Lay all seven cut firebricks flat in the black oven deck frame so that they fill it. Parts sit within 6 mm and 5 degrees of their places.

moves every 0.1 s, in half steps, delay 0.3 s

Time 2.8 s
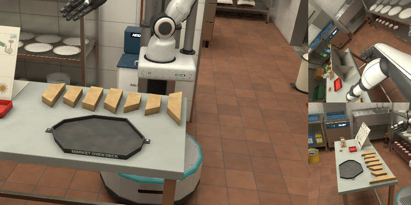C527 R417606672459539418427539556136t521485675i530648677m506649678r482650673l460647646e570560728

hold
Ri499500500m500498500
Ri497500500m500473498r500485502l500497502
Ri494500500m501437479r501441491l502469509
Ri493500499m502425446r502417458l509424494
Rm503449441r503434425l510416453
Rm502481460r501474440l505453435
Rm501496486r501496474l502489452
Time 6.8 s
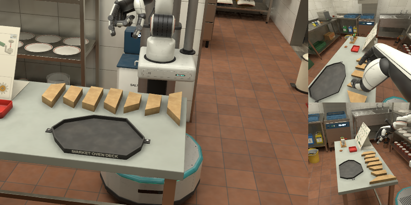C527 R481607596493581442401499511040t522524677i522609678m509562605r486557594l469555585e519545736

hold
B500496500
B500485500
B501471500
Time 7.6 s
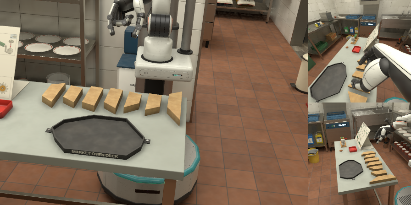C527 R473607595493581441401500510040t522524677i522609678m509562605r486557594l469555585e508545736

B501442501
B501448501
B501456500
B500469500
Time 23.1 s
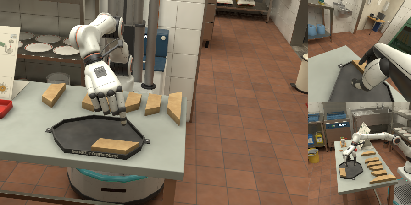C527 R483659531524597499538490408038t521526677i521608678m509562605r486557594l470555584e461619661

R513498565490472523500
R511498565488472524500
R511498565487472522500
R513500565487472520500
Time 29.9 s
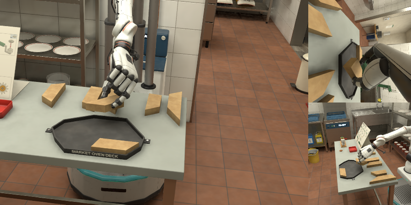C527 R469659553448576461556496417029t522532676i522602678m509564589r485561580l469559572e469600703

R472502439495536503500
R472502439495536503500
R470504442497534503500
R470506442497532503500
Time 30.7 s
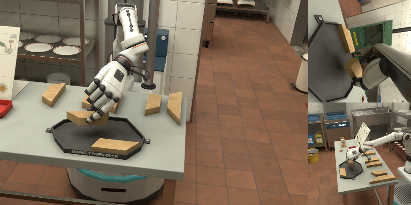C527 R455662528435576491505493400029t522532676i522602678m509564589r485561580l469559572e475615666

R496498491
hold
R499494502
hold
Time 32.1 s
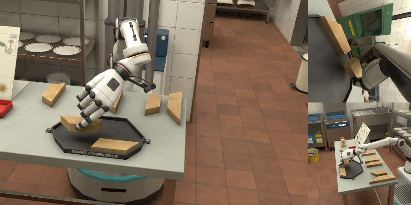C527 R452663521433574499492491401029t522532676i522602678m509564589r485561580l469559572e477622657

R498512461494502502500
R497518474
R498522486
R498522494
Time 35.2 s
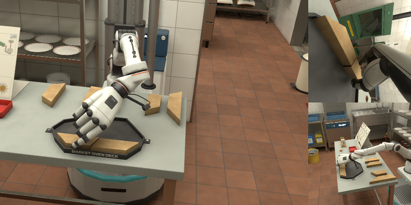C527 R451674509433574497491488401038t522525676i521608678m509562604r486556591l470554581e478634646

R497496495t499502500l500501502
R497494497
R498492501
R499482502
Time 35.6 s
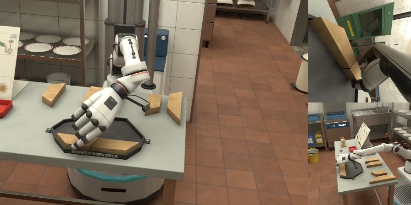C527 R451673507433574498491488401040t522524677i521608678m509562605r486557593l470555584e478638644

R499466504t500504500
R503450518500492500500t500504500
R506442531502484499500t500501500
R508448546502480499500t500499500
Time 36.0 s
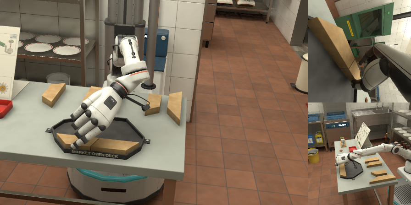C527 R450671507432574497491488401039t521524677i521608678m509562605r486557593l470556585e478638644

R507472552502478499500
R507486558501474498500
R509490566503470497500
R511494574504466499500
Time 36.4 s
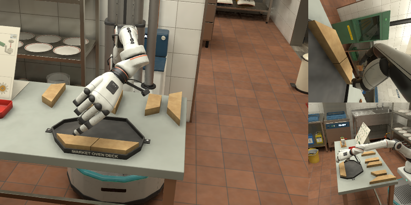C527 R452660513433573490503489401038t521526677i521608678m509562605r486557593l470556585e476622658

R512498578503466497500
R510498578503466497500
R509498576504466499500
R509500574506466498500
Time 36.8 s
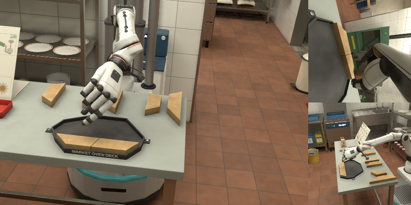C527 R455659527436573475527491404038t521526677i521608678m509562605r486557593l470556585e471607680

R508500570506468498500
R507498566506470498500
R508498564506470498500
R508498562506472498500
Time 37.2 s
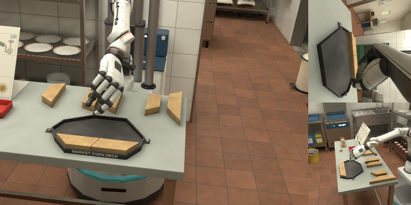C527 R458659543444573460551493415038t521526677i521608678m509562605r486557593l470556585e468601699

R507500560506472498500
R507500560504470499500
R508502562504468499500
R509504568504466501500
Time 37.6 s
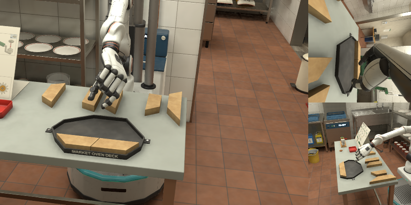C527 R461659556453573450569495428038t521526677i521608678m509562605r486557593l470556585e467599714

R510506570504466501500
R510510570504466501500
R509512568506464500500
R509514568506464500500
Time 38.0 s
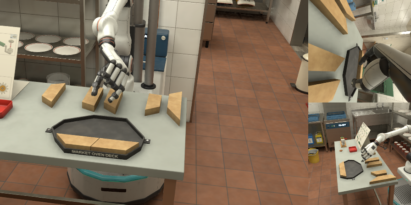C527 R464660570466573441585497447038t521526677i521608678m509562605r486557593l470556585e469600725

R509516566504466501500
R508518562504468501500
R507516552504474501500
R506512538504480499500
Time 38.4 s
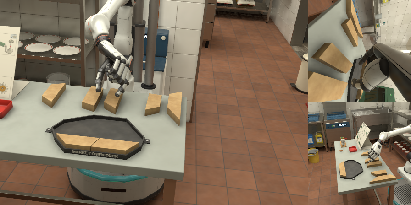C527 R467663585481573434596499472038t521526677i521608678m509562605r486557593l470556585e472601733

R504508524504486499500
R501504510
hold
hold
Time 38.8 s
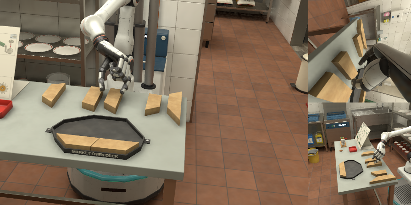C527 R469666595493573432599500489038t521526677i521608678m509562605r486557593l470556585e474601735

hold
hold
hold
R502500499
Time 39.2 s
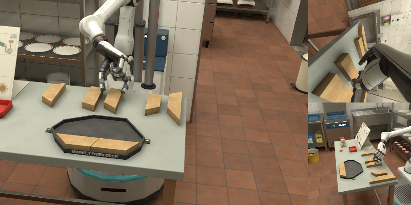C527 R469667596494574433600500491038t521526677i521608678m509562605r486557593l470556585e474601734

hold
hold
hold
R498514501
R498530499500498500500
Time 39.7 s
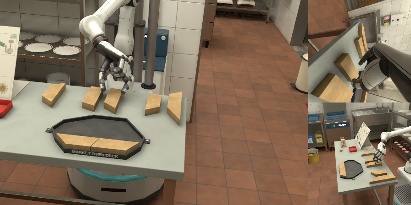C527 R470667596494574433600500491038t521526677i521608678m509562605r486557593l470556585e474601734

R498532499
R498524501
R501518502
R500514500
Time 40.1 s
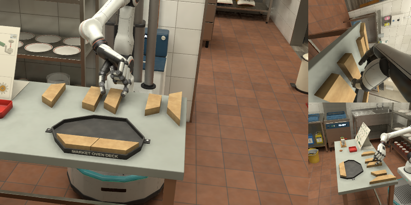C527 R470672596494574433600500492038t521526677i521608678m509562605r486557593l470556585e473601733

R500506500
hold
hold
Rt500506500i500494500
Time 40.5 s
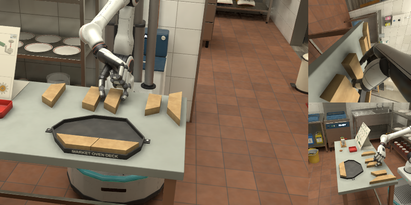C527 R470675596494574433600500492038t521526677i521608678m509562605r486557593l470556585e473601732

hold
Rt500505500i500494500
Rt500501500i500497500
R498500501t501512498i501486497m500500498r500501498l500500498
Rt502524495i503475494m500499495r500500496l501500496
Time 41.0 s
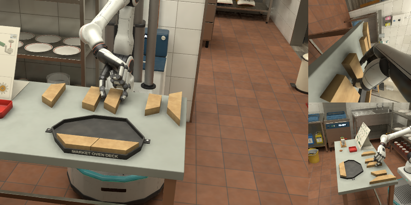C527 R470675596494574433600500492032t521530677i521604679m509562605r486557593l470556585e473601732

Rt502530492i504469491r500500496
Rt502528493i504471492m500500495r500500496l501501496
Rm500500495r499500496l501501496
Rm500500496r499500496
Rt502526494i503472493m500500496r500501496l500501497
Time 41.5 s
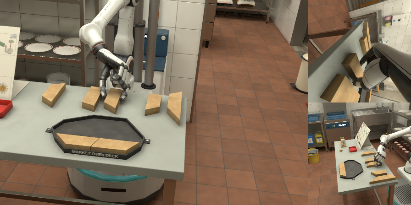C527 R470675596494574433600500492028t521532676i522602678m509561600r486557589l470556580e473601732

Ri503473493m500500496r500501496l500501497
R500492500t502525494m500500496r500501496l500501497
R498476501t502524494i503475494m500501496l500501497
R499452498500502500500t501523494i503476494r499502498
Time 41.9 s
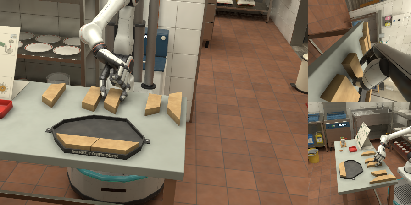C527 R470675596494574433600500492028t521532677i521602678m509562594r486558584l470558576e473601732

R502430493500506500500t500522495m500502498l500501498
R508430482499514498500i503477495r499502499
R512448466499526496500t500523495i502476495r500502499
R517470454499534496500
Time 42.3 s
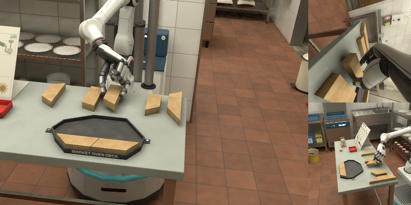C527 R470667595493574433599501490029t523532677i522602678m509563589r486559580l469559573e474601734

R519484454497536497500t500522495
R517490454495536497500t500520496i503478495
R517492454495534497500t499518496i503481496
R515494455493534498500t499516496i502483496
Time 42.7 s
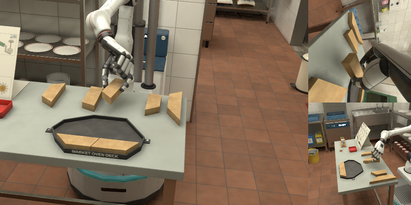C527 R472660586479575438594498467030t523532677i521602678m509564589r486561580l469559572e471601734

R514494459493530498500t499515497
R515492461493528498500i502484497
R514494465493526498500t499520496i502481496
R514496467493522498500t499522495i502480495
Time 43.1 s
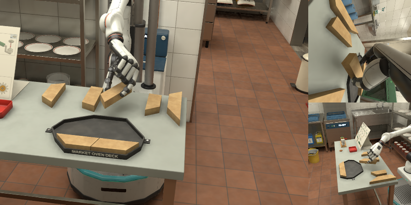C527 R474659576465575444582496443031t522530677i521601678m509564589r486561580l469559572e468600730

R514494467496522499500
R512496468496522499500
R512496468496522499500
R512496466496524499500i503479495
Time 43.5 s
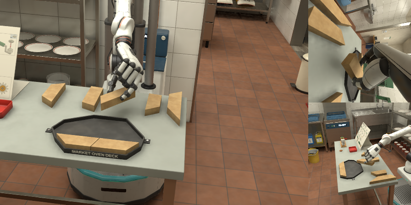C527 R477659568456575450570493429030t521531677i521601678m509564589r486561580l469559572e467599723

R514496459494528500500
R515496453494532500500
R514496451494534502500t500523495
R514498449494534502500
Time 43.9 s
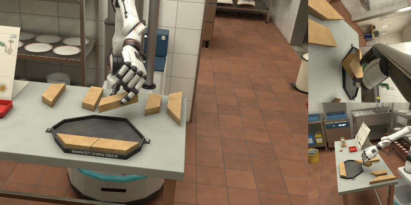C527 R479659560449575458554491417030t521531677i522601678m509564589r486561580l469559572e468599713

R515498447492536502500
R514500449492536502500
R516500448492534502500
R514502449494534502500
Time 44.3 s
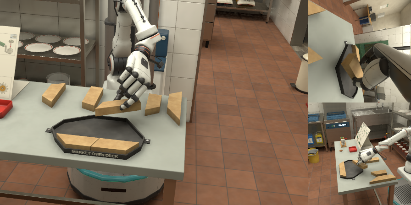C527 R481660550440575472530488405030t521531677i522601678m509564589r486561580l469559572e474602696

R511502454495532503500
R510502460495528503500
R508500469495522503500
R505500478497514503500
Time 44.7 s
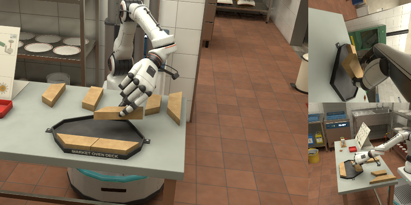C527 R484661539435574486504485401030t521531677i522601678m509564589r486561580l469559572e483610678

R501498489498508501500
hold
R499494502499498502500
R499496502
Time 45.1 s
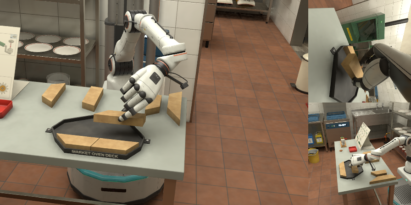C527 R486662534433574493491483402030t521531677i522601678m509564589r486561580l469559572e488616668

hold
hold
hold
hold
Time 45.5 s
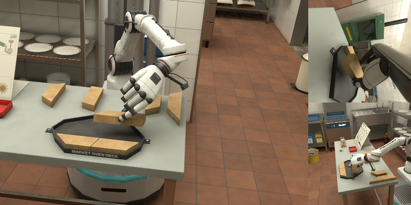C527 R486662534432573492492482402030t521531677i522601678m509564589r486561580l469559572e488616668

R497494505t501523495
hold
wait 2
R495500481494502500500
R493504458488504501500
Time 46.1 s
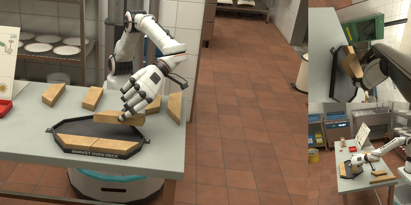C527 R485662534432573492492482402030t521531677i522601678m509564589r486561580l469559572e488616668

R491512449486504502500
R492514454486502502500
R492518471
R496522486
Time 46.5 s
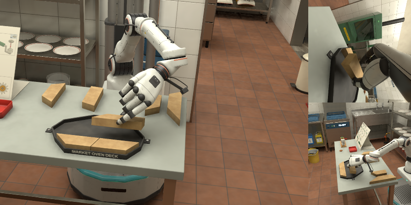C527 R484664526432572489490476403030t521531677i522601678m509564589r486561580l469559572e489620663

R501520496
R502518499
R502514499
R500510500498500499500
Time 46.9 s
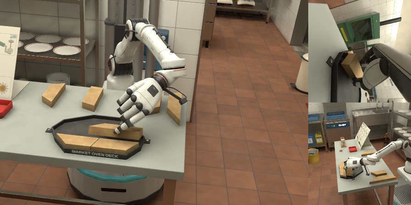C527 R484669522431572487490473404030t521531677i522601678m509564589r486561580l469559572e490623660

R500506500
R501504502
hold
R499498502
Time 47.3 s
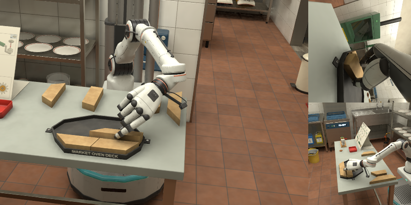C527 R484672521432572486490472405030t521531677i522601678m509564589r486561580l469559572e490624659

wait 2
R497500503t501511498i501489498
Rt500499500i500499500
Ri500501500
Rt500498500i500501500
Rt500498500i500501500
Rt500497500i500502500
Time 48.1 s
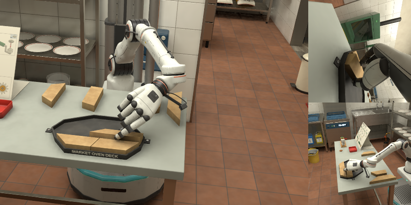C527 R484673521432572486490472405032t521529677i522603678m509564589r486561580l469559572e490624659

Rt500496500i500505500m500499506r500499502l501498505
Rm500499508r500497509l500498505
Rt501499500i500502500m500500508r500499507l501498508
Rm499500508r500499503
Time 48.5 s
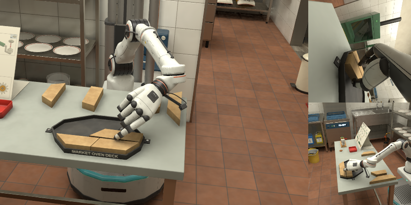C527 R484673521432572486490472405036t521527677i521605678m509564589r486561580l469559572e490624659

Rm499499507r500500503l500501504
Rm500499506l500500502
R499498498m500500503r500500503l500500502
R498498494r500500503
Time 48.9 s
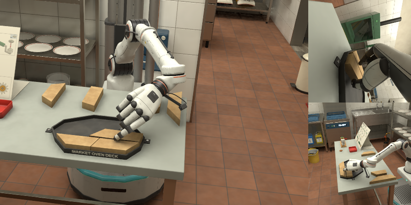C527 R484673521432572486490472405039t522525676i521608678m509563601r486558587l469556581e490624659

R497496490r500500503l501499502
R497494488500500500500r500499502
R497496488r500499502
R497498490
